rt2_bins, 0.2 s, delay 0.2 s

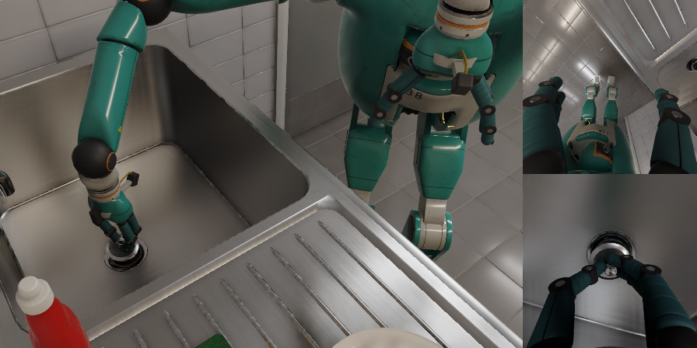R 407 -591 46, -2 0 -100, 29 96 0, 6, tips 0 -14 145, 12 4 145, -12 15 147. L 436 -58 451, 0 0 -100, 0 -100 0, 126, tips 0 75 145, 12 -74 147, -12 -74 147. Camera 1018 -193 912, -69 -12 -71, -17 99 0

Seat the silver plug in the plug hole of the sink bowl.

0 128 128 128 128 128 128 255 128 128 128 128 128 128 128 128 128 128 128 128 128 128 128 0 128 128 128 128 128 128 128 128 128
